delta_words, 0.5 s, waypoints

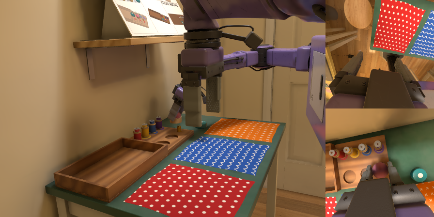R 31 286 1026, -43 87 25, 49 -1 87, 45. L 73 142 514, 0 100 0, 49 0 87, 94. Base. Camera 373, -1 24 97, 100 5 0

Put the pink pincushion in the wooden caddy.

R left 18 down 15 near 56 tipaway 0 close 3 L right 0 B500500500
